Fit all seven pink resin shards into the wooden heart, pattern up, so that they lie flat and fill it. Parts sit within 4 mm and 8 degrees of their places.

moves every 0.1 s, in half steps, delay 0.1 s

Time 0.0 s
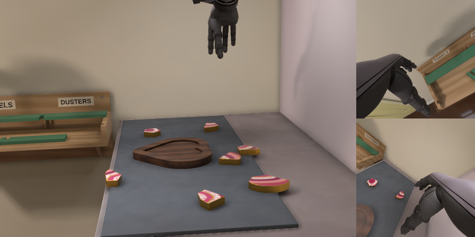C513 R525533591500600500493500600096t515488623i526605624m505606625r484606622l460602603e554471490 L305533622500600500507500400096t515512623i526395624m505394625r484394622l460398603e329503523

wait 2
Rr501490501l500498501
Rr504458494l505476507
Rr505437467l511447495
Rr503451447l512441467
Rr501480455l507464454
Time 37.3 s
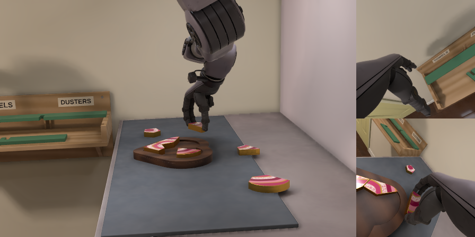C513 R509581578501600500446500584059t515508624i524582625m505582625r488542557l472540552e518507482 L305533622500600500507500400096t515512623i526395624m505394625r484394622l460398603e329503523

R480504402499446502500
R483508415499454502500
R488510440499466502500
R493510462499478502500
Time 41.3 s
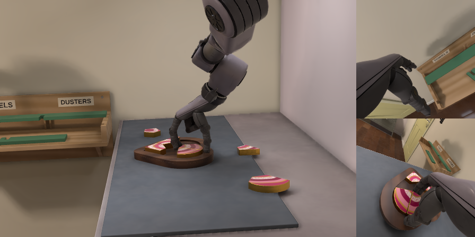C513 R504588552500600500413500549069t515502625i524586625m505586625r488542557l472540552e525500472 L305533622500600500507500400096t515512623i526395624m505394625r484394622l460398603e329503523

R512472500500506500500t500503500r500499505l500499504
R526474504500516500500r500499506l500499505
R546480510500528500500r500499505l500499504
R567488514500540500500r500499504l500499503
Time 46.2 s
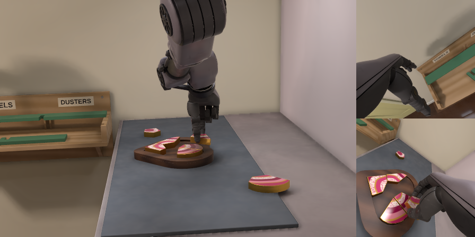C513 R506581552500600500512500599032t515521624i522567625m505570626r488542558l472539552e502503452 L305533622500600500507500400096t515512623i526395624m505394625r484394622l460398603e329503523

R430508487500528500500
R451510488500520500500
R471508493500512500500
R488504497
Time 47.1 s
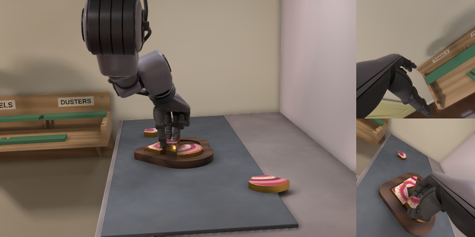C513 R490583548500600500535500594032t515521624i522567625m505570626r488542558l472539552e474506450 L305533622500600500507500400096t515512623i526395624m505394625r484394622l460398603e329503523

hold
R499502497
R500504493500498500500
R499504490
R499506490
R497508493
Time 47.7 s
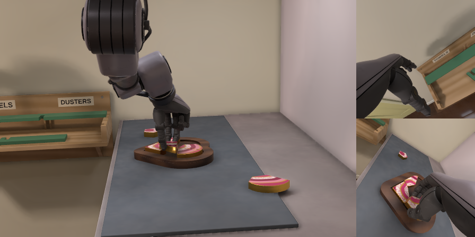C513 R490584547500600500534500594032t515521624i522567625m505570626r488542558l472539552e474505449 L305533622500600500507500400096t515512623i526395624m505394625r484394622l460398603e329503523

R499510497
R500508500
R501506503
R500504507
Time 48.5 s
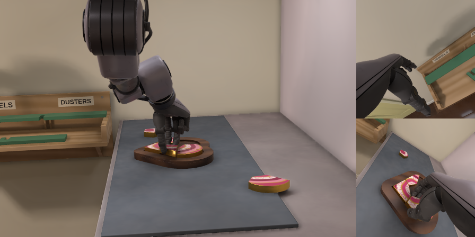C513 R489586548500600500534500594032t515521624i522567625m505570626r488542558l472539552e474506451 L305533622500600500507500400096t515512623i526395624m505394625r484394622l460398603e329503523

hold
R499500502
R500500500
hold
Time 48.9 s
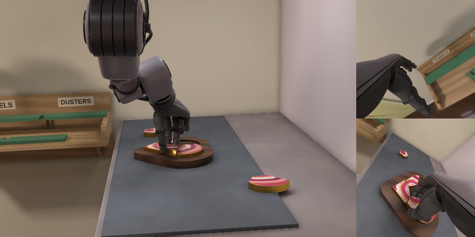C513 R489586549500600500534500594032t514521624i522567625m505570626r488542558l472539552e474507452 L305533622500600500507500400096t515512623i526395624m505394625r484394622l460398603e329503523

hold
R501500498
hold
hold
hold
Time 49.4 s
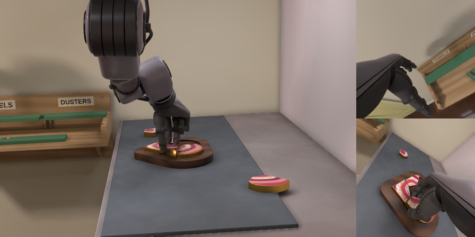C513 R489586549500600500534500594032t514521624i522567625m505570626r488542558l472539552e474507451 L305533622500600500507500400096t515512623i526395624m505394625r484394622l460398603e329503523

R500502500500502500500t501507499
R502504501500506500500
R500506500
R500508500
hold
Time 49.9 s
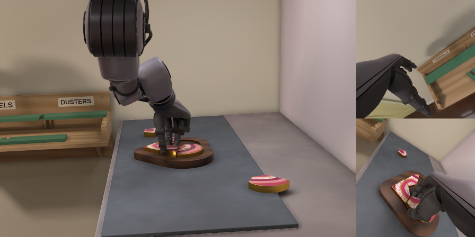C513 R490587549500600500536500593032t515521624i522567625m505570626r488542558l472539552e474507452 L305533622500600500507500400096t515512623i526395624m505394625r484394622l460398603e329503523

R500502500
hold
hold
R500502500t500504499m500497499
Rt500499500i500499500m500499500
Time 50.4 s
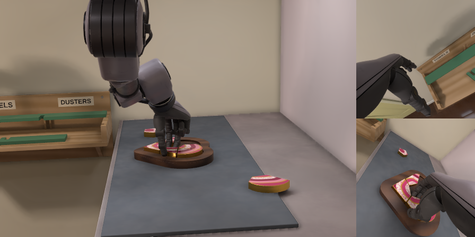C513 R490588549500600500536500593032t515521624i522567625m505570626r488542558l472539552e474507452 L305533622500600500507500400096t515512623i526395624m505394625r484394622l460398603e329503523

Ri500501500m500501500
Rt500499500
R499502497t500499500i500502500m500501500
Rt500498500i500502500m500501500
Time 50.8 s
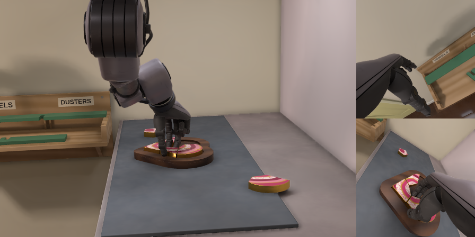C513 R490588549500600500536500593035t515520624i522568625m505572626r488542558l472539552e474507452 L305533622500600500507500400096t515512623i526395624m505394625r484394622l460398603e329503523

Rt500494500i500504500m500504499
Rt500493500
Rt500493500m500502500
R500496500t500494500i500502500m500502500
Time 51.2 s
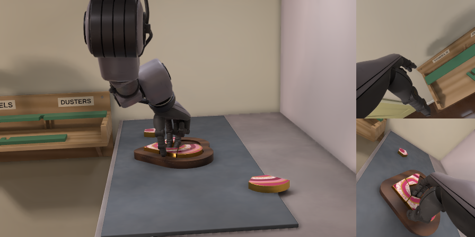C513 R490588549500600500536500593042t515516624i523571625m505576625r488542558l472539552e474507452 L305533622500600500507500400096t515512623i526395624m505394625r484394622l460398603e329503523

R500484500t500493500i501507500m500504500r500499504l500499503
R504474498500502500500t500494500i501511500m500507500r500499505l500499505
R510472492500510500500t500494500i501512500m500509500r500499505
R518476483501522498500t500493500i501512500m500510500r500499504l500499504
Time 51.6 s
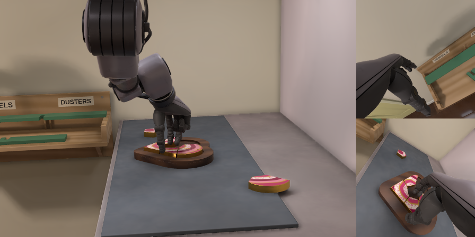C513 R490584548500600500538500593057t515508624i524581625m505581625r488541562l473538556e474507451 L305533622500600500507500400096t515512623i526395624m505394625r484394622l460398603e329503523

R530484472500538500500t500491500i501511500m500511500r500499503
R541490462500550500500t500490500i501511500m500511500r500499502
R551494454500560500500t500489500i501510500m500511500
R553500451500566500500i501507500
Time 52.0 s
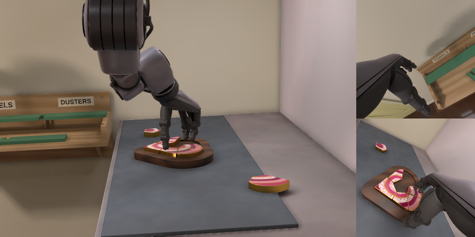C513 R497581541500600500564500577083t514497624i525596625m505595625r489540565l473538559e475504447 L305533622500600500507500400096t515512623i526395624m505394625r484394622l460398603e329503523

R557502448499570497500t501497500m500504500
R557500448499568497500
R555500447498568499500
R557500448498568499500
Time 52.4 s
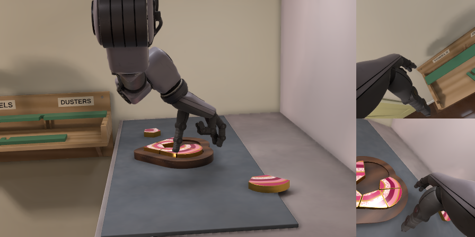C513 R511581529500600500596500529094t515492624i525601625m505601626r489540566l473538559e481503445 L305533622500600500507500400096t515512623i526395624m505394625r484394622l460398603e329503523

R556500450500568500500
R557500448500570500500
R558502447497570501500
R557502448497570501500
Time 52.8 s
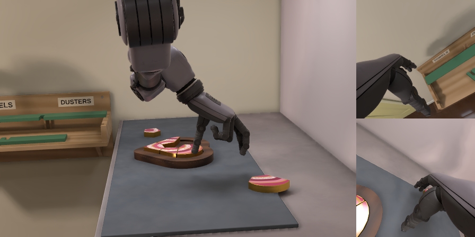C513 R521581519500600501599500485094t515492624i525601625m505601626r489540566l473538559e488502446 L305533622500600500507500400096t515512623i526395624m505394625r484394622l460398603e329503523

R557500448497568501500
R554500449497566501500
R557504448497568501500
R554508452497566501500
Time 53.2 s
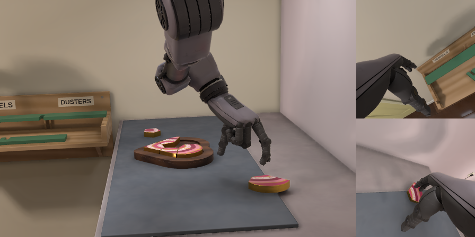C513 R534581508500600501579501438094t515492624i525601625m505601626r489540566l473538559e504500449 L305533622500600500507500400096t515512623i526395624m505394625r484394622l460398603e329503523

R551514454497562501500
R541522462499550502500
R529524473499534502500
R515520484499520502500
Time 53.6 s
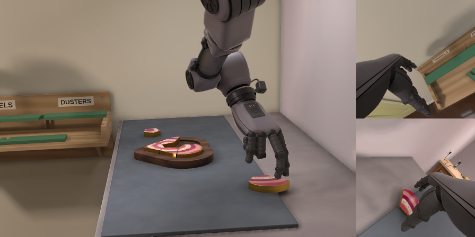C513 R544585498500600500546500411094t515492624i525601625m505601626r489540566l473538559e522493453 L305533622500600500507500400096t515512623i526395624m505394625r484394622l460398603e329503523

R506510494500510500500
hold
R500500500
hold
hold
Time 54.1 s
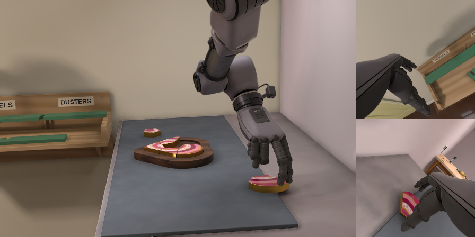C513 R545587497500600500540500408094t515492624i525601625m505601626r489540566l473538559e524492455 L305533622500600500507500400096t515512623i526395624m505394625r484394622l460398603e329503523

hold
hold
R500510500t500502500i500497500m500498500
R502522501t500506500i499493500m500494500
R500522500t500509500i499491500m500491500
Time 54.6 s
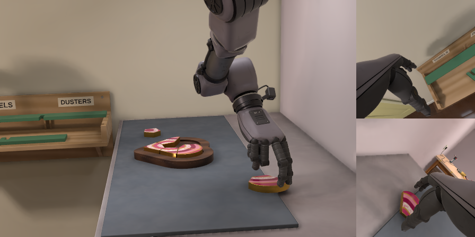C513 R545589497500600500540500409088t515495625i525597625m505598626r489540566l473538559e522494455 L305533622500600500507500400096t515512623i526395624m505394625r484394622l460398603e329503523

R500516500t500510500i499490500m500490500
R500510500t500510500i499490500m500490500
Rt500510500i499490500m500489500
Rt499504500i500495500m500495500
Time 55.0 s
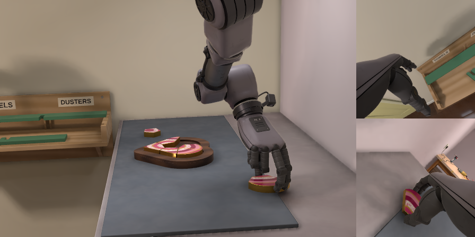C513 R545591497500600500541500409064t515506625i524586625m505585626r489540566l473538559e520496456 L305533622500600500507500400096t515512623i526395624m505394625r484394622l460398603e329503523

Rt500498500i500501500m500499500
Rt500504500i500499500m500499499
Rt501509500i500497500m500497499r500500497l500500498
hold
Ri500495500r500500497l500500497
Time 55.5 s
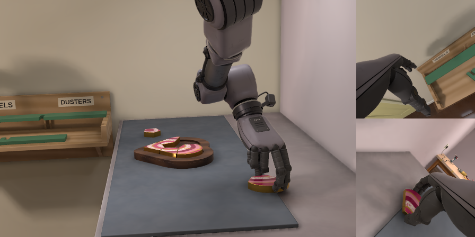C513 R545591497500600500541500409063t515507625i524585625m505584625r489540564l473538558e520496456 L305533622500600500507500400096t515512623i526395624m505394625r484394622l460398603e329503523

Rm500496500r500500497
Rl500500498
Rr500500497l500500498
hold
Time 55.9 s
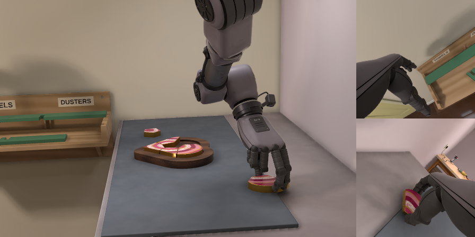C513 R545591497500600500540500409063t515507625i524585625m505584625r489540560l473538555e520496456 L305533622500600500507500400096t515512623i526395624m505394625r484394622l460398603e329503523

R500498500r500501498l500501498
R500486500
R499472502500498500500
R495460511500492500500r500501499l500501499
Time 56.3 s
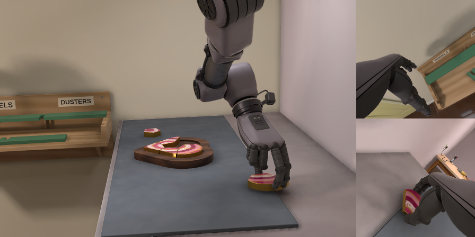C513 R545588497500600500541500409063t515507625i524585625m505584625r488541558l473539553e522494455 L305533622500600500507500400096t515512623i526395624m505394625r484394622l460398603e329503523

R489456521499482502500
R477466540499468502500
R467478555500456500500
R456492569500446500500
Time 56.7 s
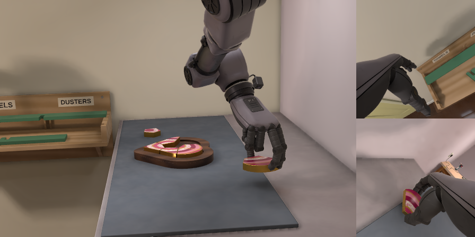C513 R541581504500600500557500418063t515507625i524585625m505584625r488542557l472539552e522493454 L305533622500600500507500400096t515512623i526395624m505394625r484394622l460398603e329503523

R452498579501438498500
R450502582501436498500
R448502581500436500500
R450500582500434500500
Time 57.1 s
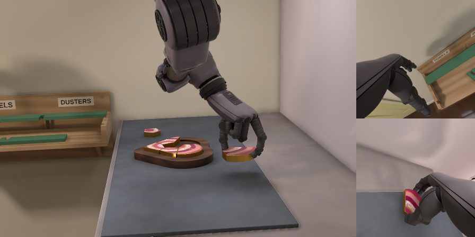C513 R530581522500600499590500456063t515507625i524585625m505584625r488542557l472539552e500506457 L305533622500600500507500400096t515512623i526395624m505394625r484394622l460398603e329503523

R450500582503434499500
R449502584503434499500
R450502582502434501500
R452500583502434501500
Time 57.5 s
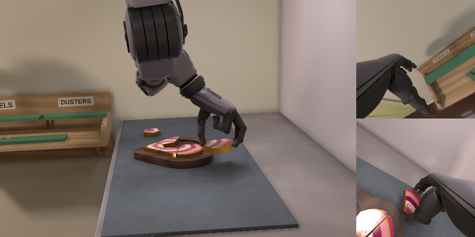C513 R519581540500600499600500504063t515507625i524585625m505584625r488542557l472539552e487511461 L305533622500600500507500400096t515512623i526395624m505394625r484394622l460398603e329503523

R452500583502434501500
R449502584502434501500
R450504582502434501500
R454504575502438501500
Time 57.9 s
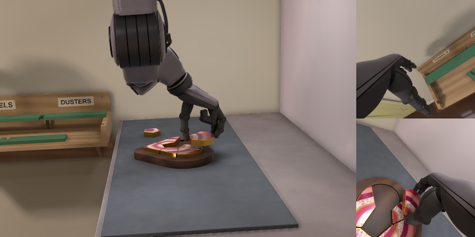C513 R508581558500600499586500551063t515507625i524585625m505584625r488542557l472539552e481514466 L305533622500600500507500400096t515512623i526395624m505394625r484394622l460398603e329503523

R460506567502446501500
R470508547502462501500
R481508530502476501500
R491504513502488501500
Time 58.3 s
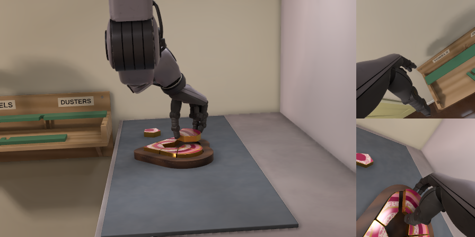C513 R502582568501600499568500573063t515507625i524585625m505584625r488542557l472539552e479515471 L305533622500600500507500400096t515512623i526395624m505394625r484394622l460398603e329503523

hold
hold
hold
hold
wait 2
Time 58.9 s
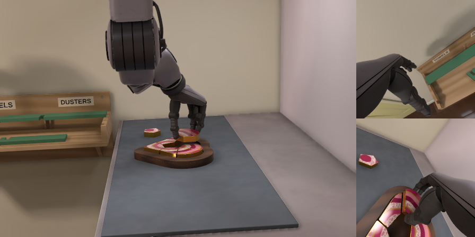C513 R501583569500600500566500575063t515507625i524585625m505584625r488542557l472539552e479516471 L305533622500600500507500400096t515512623i526395624m505394625r484394622l460398603e329503523

R502504504500498500500
R504508505500496500500
R503510502
R501510498
R500508500
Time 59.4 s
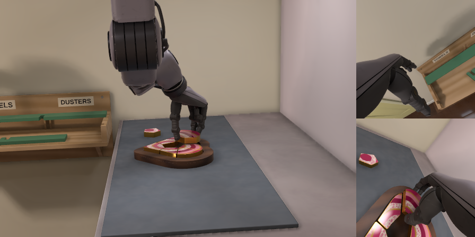C513 R502584570500600500564500577063t515507625i524585625m505584625r488542557l472539552e480516472 L305533622500600500507500400096t515512623i526395624m505394625r484394622l460398603e329503523

R499506502
R496506502
R494504501
R496500502
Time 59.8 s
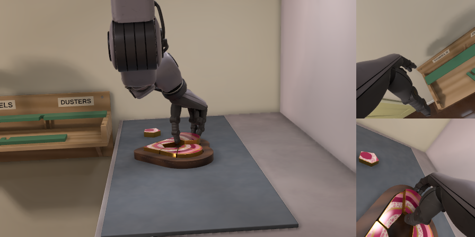C513 R502586570500600500564500577063t515507625i524585625m505584625r488542557l472539552e480516473 L305533622500600500507500400096t515512623i526395624m505394625r484394622l460398603e329503523

R499500502
R501500498
R502500497
R502502497
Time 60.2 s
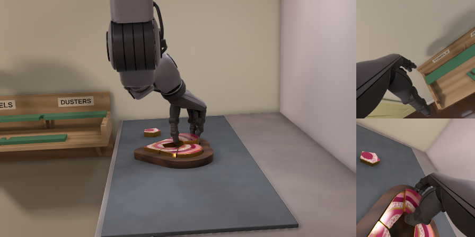C513 R501586570500600500564500577063t515507625i524585625m505584625r488542557l472539552e480516472 L305533622500600500507500400096t515512623i526395624m505394625r484394622l460398603e329503523

hold
R500504500
R500506500
R500506500
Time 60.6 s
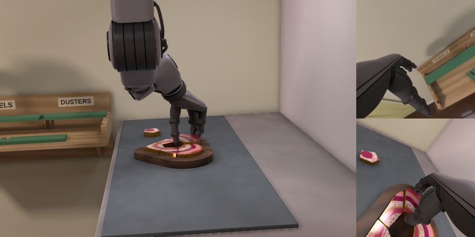C513 R502587570500600500564500577063t515507625i524585625m505584625r488542557l472539552e480516473 L305533622500600500507500400096t515512623i526395624m505394625r484394622l460398603e329503523

R502506501
hold
hold
R500500500
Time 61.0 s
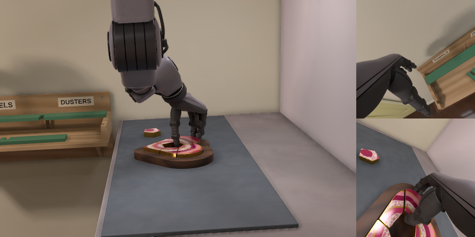C513 R502588570500600500564500577063t515507625i524585625m505584625r488542557l472539552e480516473 L305533622500600500507500400096t515512623i526395624m505394625r484394622l460398603e329503523

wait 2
R500502500t501504500i500498500m500498500
Rt500501500i500500501m500499500
Rt500499500i500501500m500501500
hold
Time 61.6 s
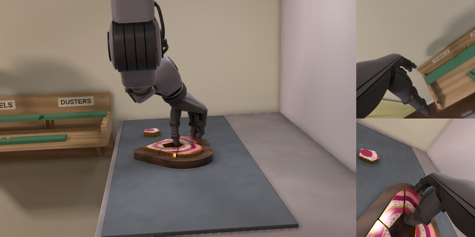C513 R502588570500600500564500577064t516506624i524585626m505584625r488542557l472539552e480516473 L305533622500600500507500400096t515512623i526395624m505394625r484394622l460398603e329503523

Rt500499500i500501499m500502500
Ri500502500m500503500
Rt500497500i500503500m500505500
Rt500498500m500505500
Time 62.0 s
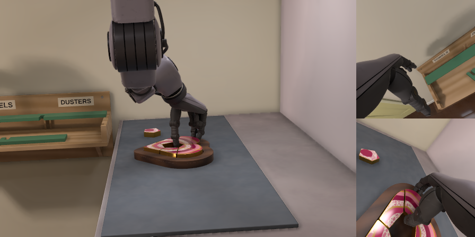C513 R502588570500600500564500577067t515504624i524587625m505585625r488542557l472539552e480516473 L305533622500600500507500400096t515512623i526395624m505394625r484394622l460398603e329503523

R500496500t500498500i500502500m500505501
R500482500m500504501
R498472503500496500500t500501500i500502500m500503500r500499503l500499502
R494472510500488500500t500501500m500501500r500499505l500499504
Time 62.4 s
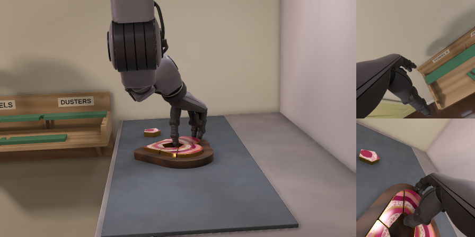C513 R502585570500600500564500577073t515502624i524590626m505591626r488542557l472539552e480516472 L305533622500600500507500400096t515512623i526395624m505394625r484394622l460398603e329503523

R486478522500476500500r500499506l500499505
R477484535500462500500m500499500r500499505l500499504
R470490547500450500500l500499503
R464496557500440500500r500500502
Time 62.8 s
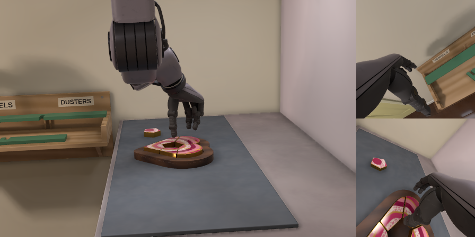C513 R499582574500600500550500587073t515503624i525591625m505592626r489540564l473538557e480516474 L305533622500600500507500400096t515512623i526395624m505394625r484394622l460398603e329503523

R460500560499434502500l500500501
R461498561499434502500
R460498562500432500500
R459500564500432500500
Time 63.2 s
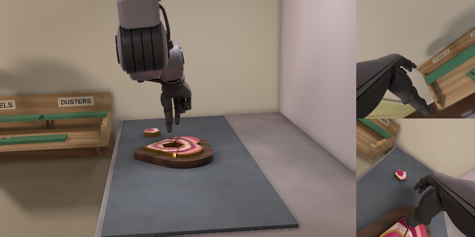C513 R489581589500600500499500600073t515503624i525591625m505591626r489540566l473537559e484518487 L305533622500600500507500400096t515512623i526395624m505394625r484394622l460398603e329503523

R460502562500432500500
R460502562499432502500
R461508558499436502500
R465516556499440502500
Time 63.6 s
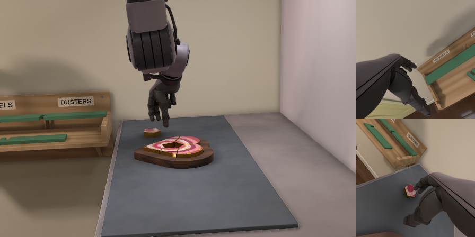C513 R481582602501600500451500587073t515503624i525591625m505591626r489540566l473537559e486518506 L305533622500600500507500400096t515512623i526395624m505394625r484394622l460398603e329503523

R472522544500450500500
R482522529502466501500
R489520514499482502500
R497510505500494500500
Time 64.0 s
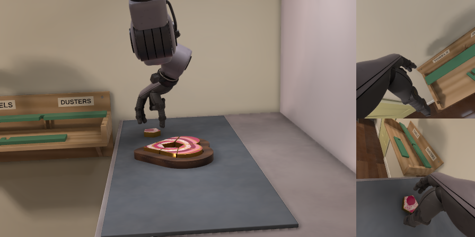C513 R475586610500600500426500567073t515503624i525591625m505591626r489540566l473537559e485515521 L305533622500600500507500400096t515512623i526395624m505394625r484394622l460398603e329503523

R499502502
R500500500500500500500
R500500500
hold
